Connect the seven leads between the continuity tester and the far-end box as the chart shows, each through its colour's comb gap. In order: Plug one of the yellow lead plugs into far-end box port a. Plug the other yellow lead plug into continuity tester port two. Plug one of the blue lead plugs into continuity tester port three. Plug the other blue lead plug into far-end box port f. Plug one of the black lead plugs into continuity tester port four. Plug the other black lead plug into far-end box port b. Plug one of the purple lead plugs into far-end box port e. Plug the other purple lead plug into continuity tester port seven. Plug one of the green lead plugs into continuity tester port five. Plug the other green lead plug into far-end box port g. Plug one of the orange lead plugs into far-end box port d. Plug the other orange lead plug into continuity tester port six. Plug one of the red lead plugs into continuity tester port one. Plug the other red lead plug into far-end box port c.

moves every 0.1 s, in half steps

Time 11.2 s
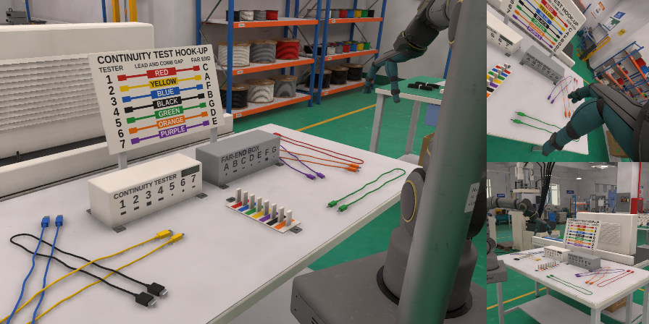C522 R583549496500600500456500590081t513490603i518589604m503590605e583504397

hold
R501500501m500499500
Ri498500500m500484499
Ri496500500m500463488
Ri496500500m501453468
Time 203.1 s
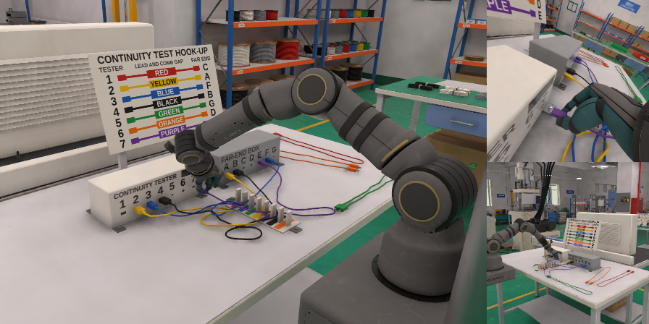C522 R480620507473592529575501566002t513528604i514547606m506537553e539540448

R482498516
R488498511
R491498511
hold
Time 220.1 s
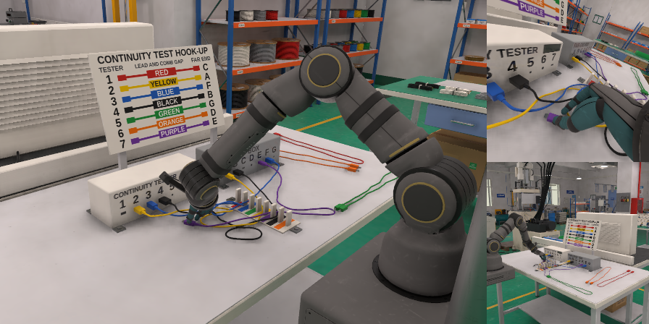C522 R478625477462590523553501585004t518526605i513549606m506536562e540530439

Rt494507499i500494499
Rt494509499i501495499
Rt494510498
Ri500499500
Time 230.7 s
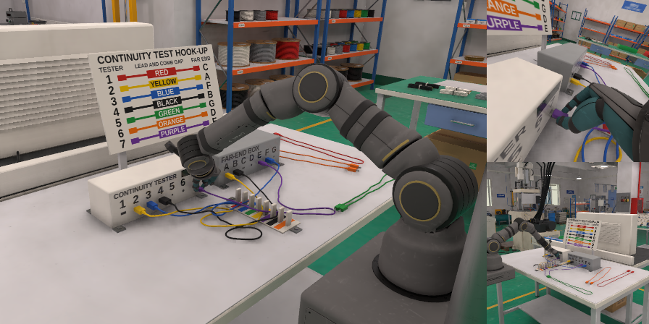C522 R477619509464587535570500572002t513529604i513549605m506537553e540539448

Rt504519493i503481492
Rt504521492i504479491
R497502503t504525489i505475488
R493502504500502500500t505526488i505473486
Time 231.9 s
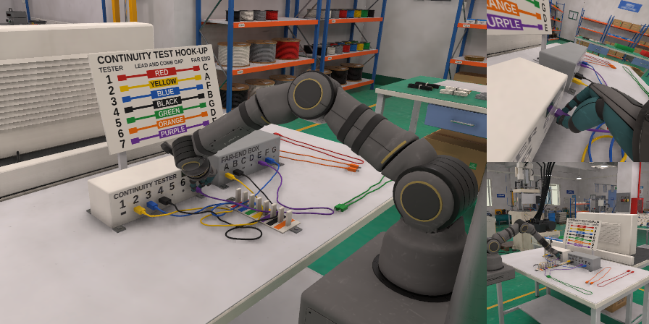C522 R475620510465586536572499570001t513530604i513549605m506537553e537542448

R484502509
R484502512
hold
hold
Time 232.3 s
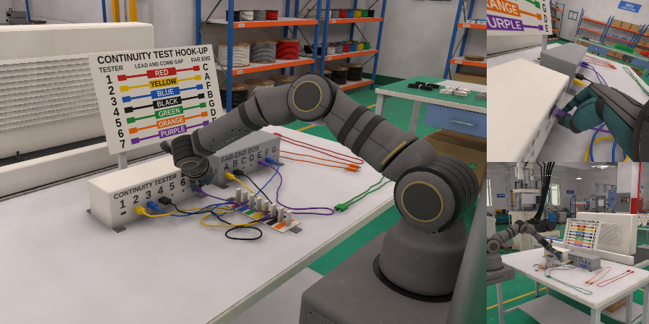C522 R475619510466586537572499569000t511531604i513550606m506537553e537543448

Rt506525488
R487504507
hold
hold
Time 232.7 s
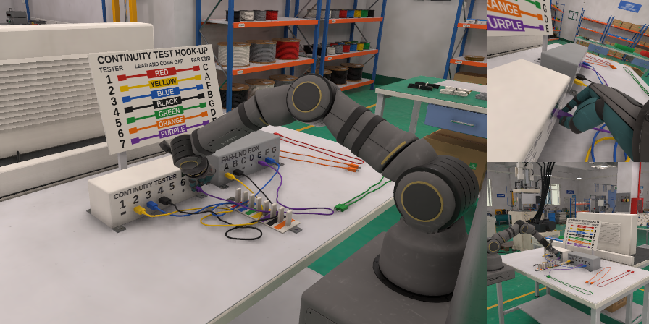C522 R474619511465586537572499569000t509532603i513551606m506537553e537544448

R497502500t506517493i504479491
R507502496499496501500t502505498i501493498
R515500492499494501500t500499500i500501500
R520498490500494500500t500498500
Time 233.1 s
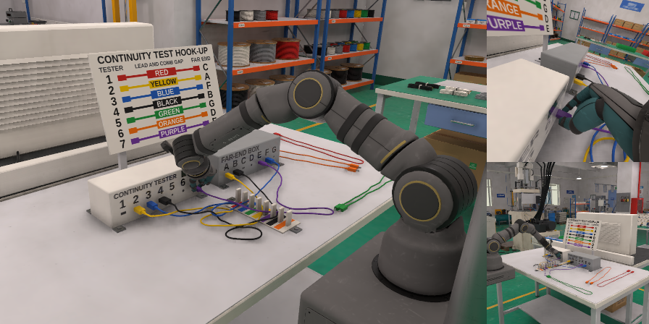C522 R475619510464586536571500570002t509530603i513552606m506537553e538542448

R520494490i500501500
R517488492500498500500t500498500i500502500
R512480495t501495500i500504499m500500502
R510470493t502494500m500500503
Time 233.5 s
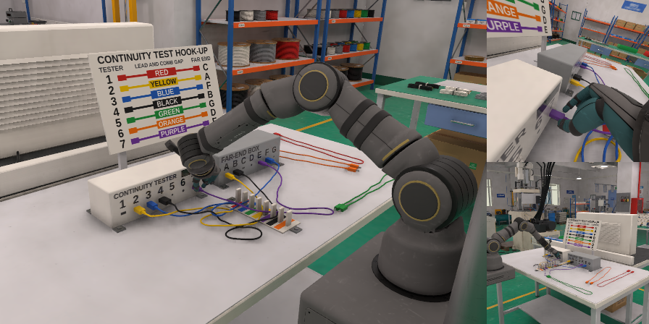C522 R477618509464586535570500572008t510526603i513555605m506537554e540538447

R516452488500498500500t503495501i500502500
R529434484500494500500t502498501m499499506
R556424484499484499500i500499500m499499506
R584426488499470499500
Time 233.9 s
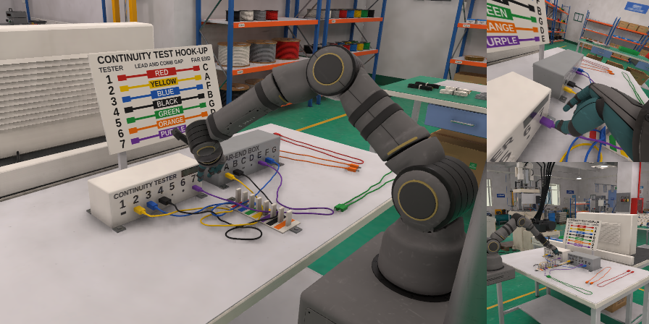C522 R481610507463586534568500574011t512523604i513557606m505536559e545530445

R619446500497450497500t501500500m500500502
R645470508499434496500m500500502
R662488514499424496500
R665498514499420496500
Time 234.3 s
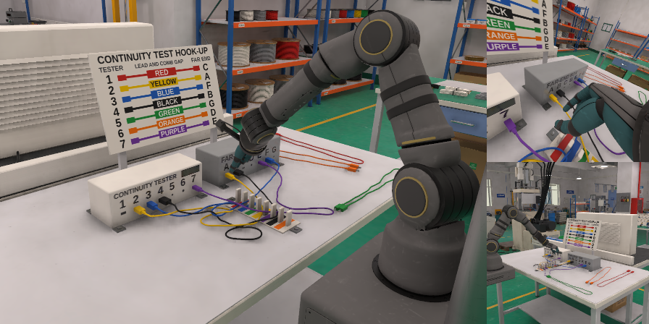C522 R504602508454587520537498593011t513523604i513556605m505536562e563514438

R645502508496428496500e599462463
R623506504495440494500e595482486
R602508502495450494500e602496507
R592506505496456496500
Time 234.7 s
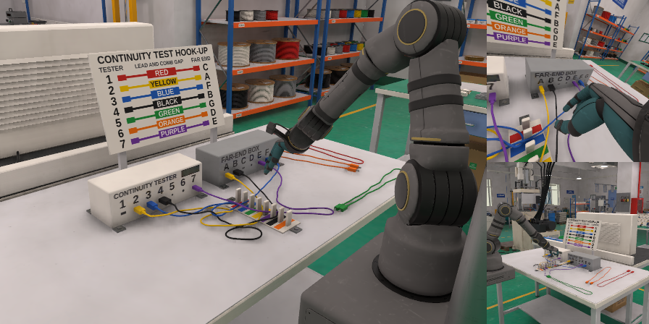C522 R523603508453588503505499600011t513523604i513556605m505536563e578510434

R594502508497452497500
R603498512499448499500
R615494516501442499500
R632492520503434500500
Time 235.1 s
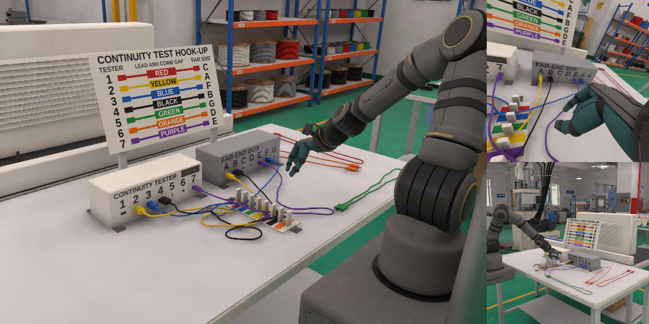C522 R539604508456589489477501597011t513523604i513556605m505536563e600514437

R648492522504426499500
R655496521503422497500
R652504518503424497500
R627526514501438499500
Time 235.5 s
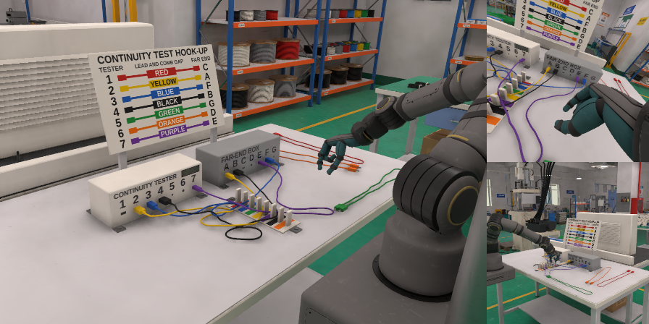C522 R562603510465590474441500580011t513523604i513556605m505536563e622527438

R597548511500452500500
R559558508500470500500
R528556504
R510538502
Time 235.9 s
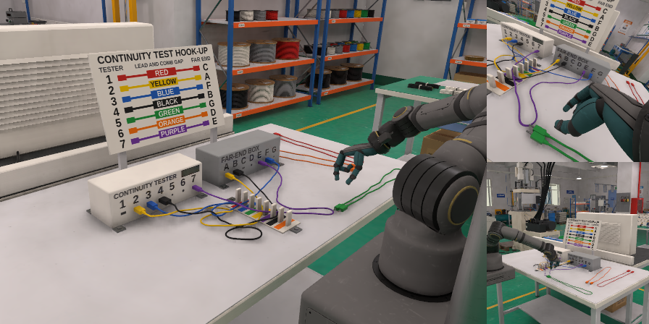C522 R572611511469590469428500569011t513523604i513556605m505536563e628538441

hold
hold
R499502501
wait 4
R497500500
hold
hold
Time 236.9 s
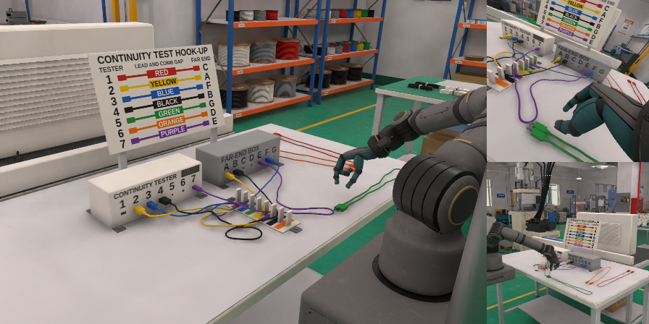C522 R572613511470590469428500569011t513523604i513556605m505536563e628539442

R489512494
R482524486
R471542477
R467552473
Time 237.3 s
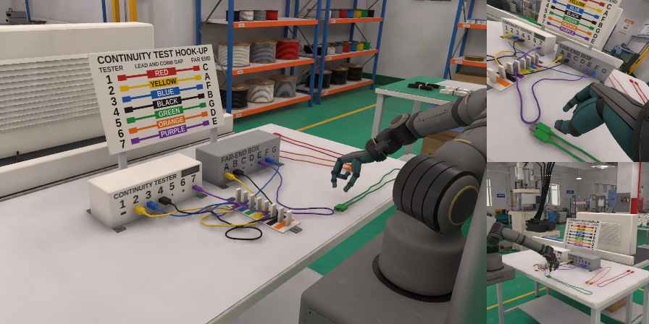C522 R571615510470590469428500569011t513523604i513556605m505536563e629540443

R474552478
R482544486
R492528494
hold
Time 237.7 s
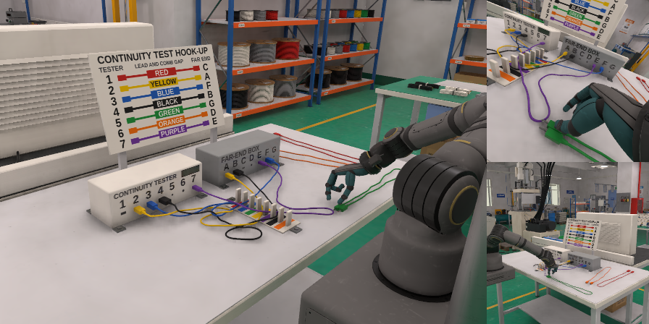C522 R567623507470590469428500569011t513523604i513556605m505536563e629542444

hold
Rt499500500
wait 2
R488504508
R479504516
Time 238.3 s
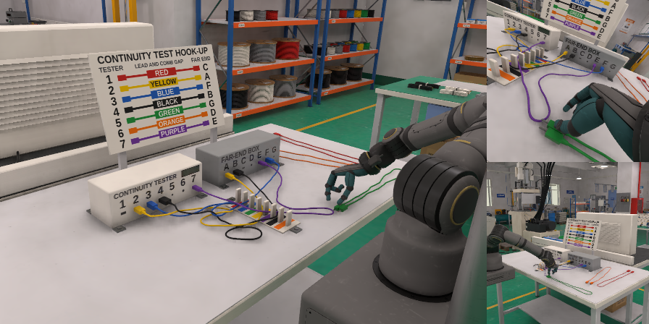C522 R566623507470590468428500569011t514522604i513556605m505536563e629542444

R471504524
R469502528t498502500
R476490524
R491472517500502500500
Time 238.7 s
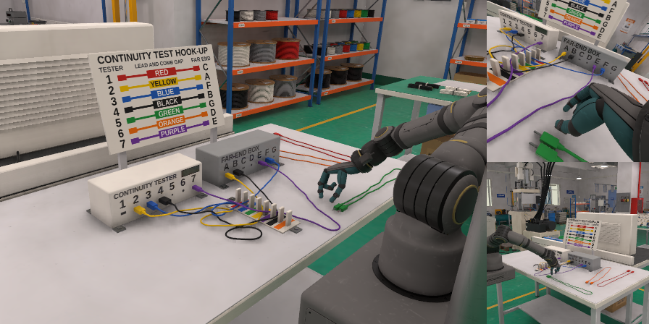C522 R562623511470590468428500569010t512523604i513556605m505536563e626543448

R518454511500510500500t501500500
R541446509500516500500
R549450506500518500500
R544460506500516500500
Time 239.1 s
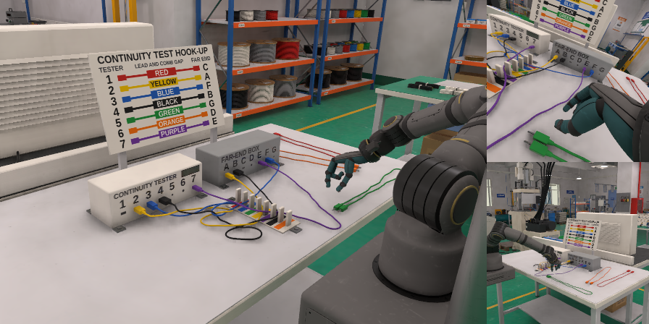C522 R568615512468590471433500574010t513523604i513556605m505536563e627539444

R527476503
hold
hold
hold
hold
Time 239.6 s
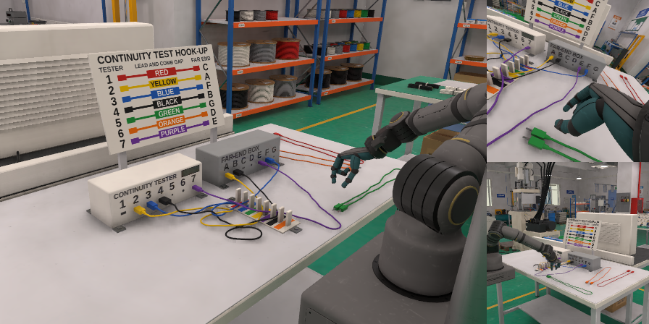C522 R570613513467590472435500576010t513523604i513556605m505536563e627537442

R493506490500508500500
R486516475500520500500
R477528454500534500500
R467538438501546499500
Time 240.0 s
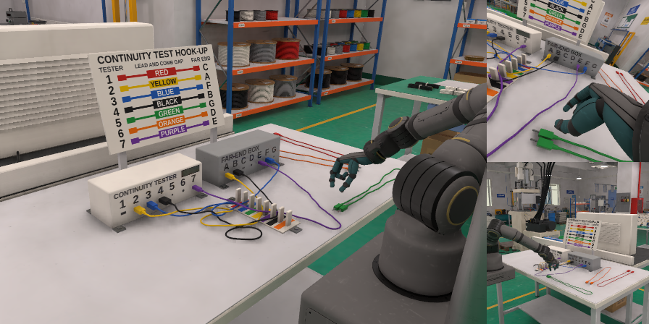C522 R568616509464590476444500583010t513523604i513556605m505536563e628535439

R466544433500548500500
R472546439500544500500
R482542460500530500500
R494538481
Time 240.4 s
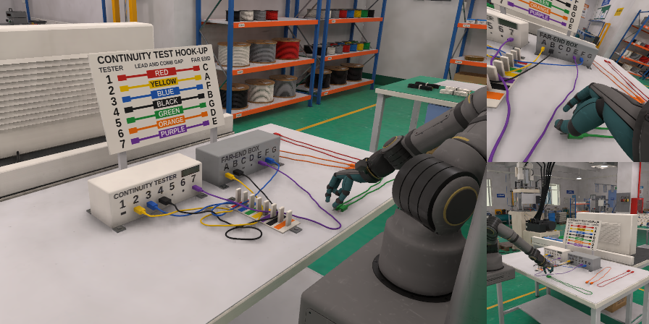C522 R564622500459590485464500593010t513523604i513556605m505536563e627531434

R503526503
R506516516499502499500
R503506524
R493500528
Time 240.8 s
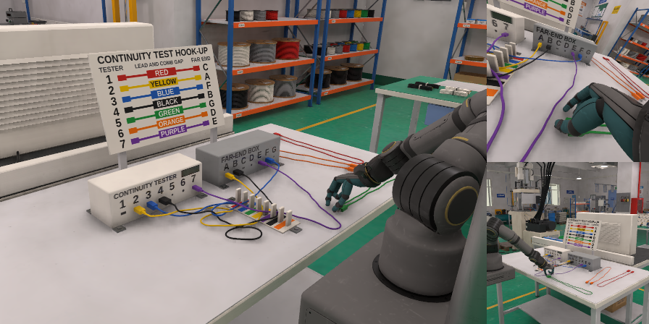C522 R564625502459590485465500594010t513523604i513556605m505536563e628532436

R486500529
R480498529
R479496527
R483488523
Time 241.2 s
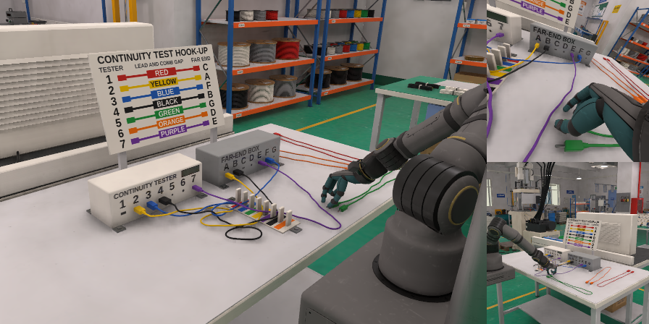C522 R562625507460590485465500594010t513523604i513556605m505536563e625533440

R498474518500498500500
R518458514500494500500
R543448515501490501500
R560444518501486501500
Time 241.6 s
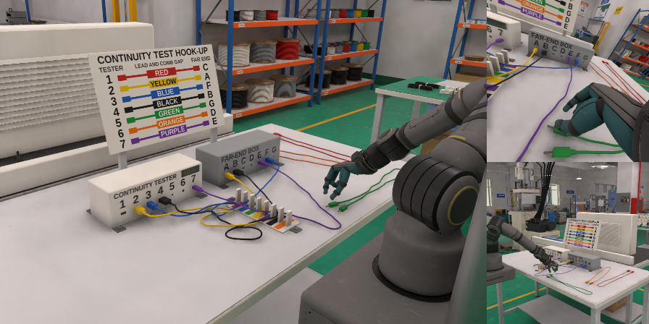C522 R565619509460590484462500593010t513523604i513556605m505536563e624531439

R560454518500486500500
R550464516500488500500
R531478510
R515488505500496500500
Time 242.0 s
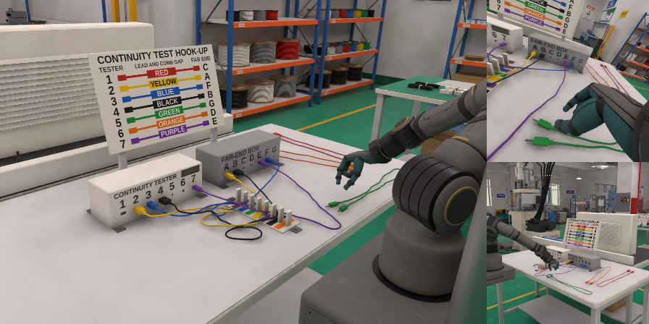C522 R573613511461590481457500590010t513523604i513556605m505536563e627531435

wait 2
R499500501
hold
R493508498500498500500
R486522494500492500500
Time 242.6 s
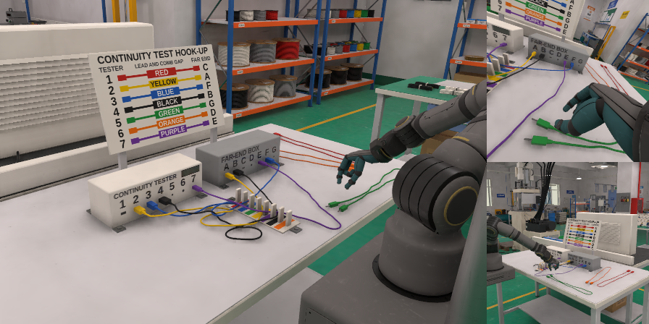C522 R573613511461590481456500590010t513523604i513556605m505536563e627531435

R478540488500486500500
R471556483500482500500
R472562482500482500500
R481558488
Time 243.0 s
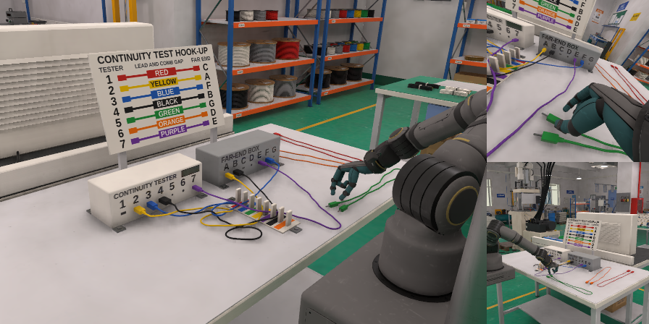C522 R569620509462590478449500586010t513523604i513556605m505536563e628535439

R489544494
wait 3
Rt499500500
hold
Rt499502500i500497500
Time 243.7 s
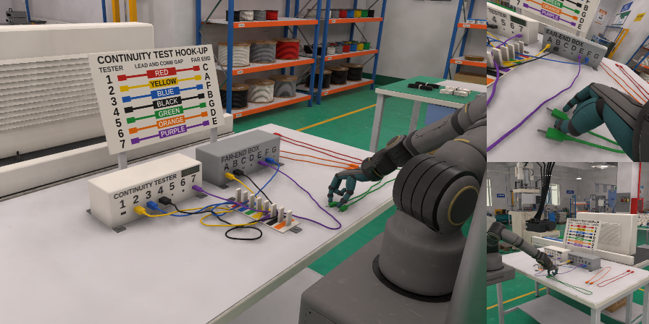C522 R568626508463590477447500585010t513523604i513556605m505536563e629539441

Rt499504500i500495500
hold
Rt499505500i500494500
Rt499505500i500495500
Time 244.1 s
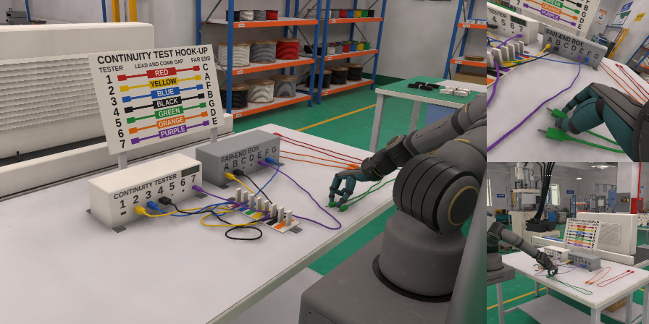C522 R568625508463590477447500585004t514527605i513550606m505536563e629539441

Rt499505500i501494500
Rt499501499i500496499
Rt500510497i502490496m500500499
Rt501518493i503482492m500500497
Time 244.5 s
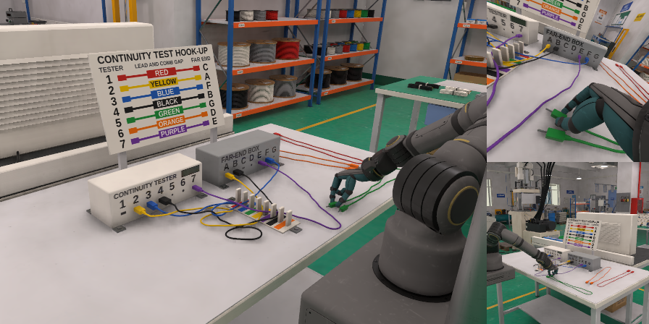C522 R568626508463590477447500585003t514527605i513548606m505536562e629539441

Rt501524490i504479489
Rt502524490i504480490m500500497
Ri504479490m500500497
hold
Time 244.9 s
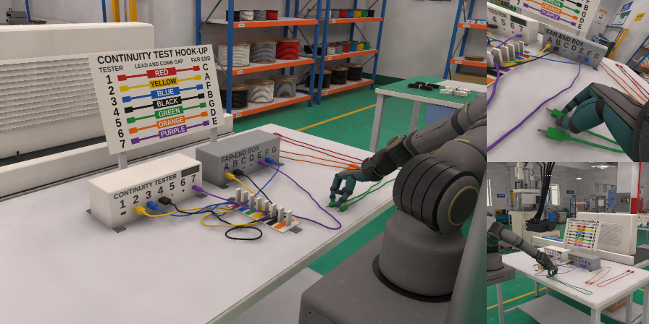C522 R568626508463590477447500585001t514528604i514547605m505536559e629539441

Rm500500497
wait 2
R499482501m500500498
R499462501
R494434500t501520492i503482491m500500498
